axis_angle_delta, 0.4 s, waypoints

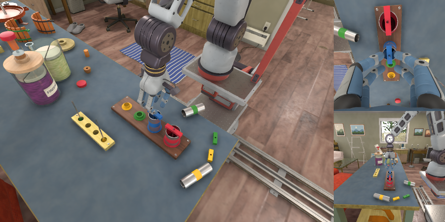R 720 -12 155, -2 -1 -100, 100 -3 -2, 21, tips 18 -18 146, 18 18 147, -18 19 146, -18 -18 147. Camera 1034 262 623, -52 -37 -77, -64 77 6

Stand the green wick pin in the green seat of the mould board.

position: 4.0 -6.7 2.0; rotation: 0.00 0.00 -1.00 19.3; gripper: 1.6; thumb: 0.1 0.2 0.0; index: 0.0 -0.4 0.0; middle: 0.0 -0.3 0.0; ring: 0.0 0.4 -0.1
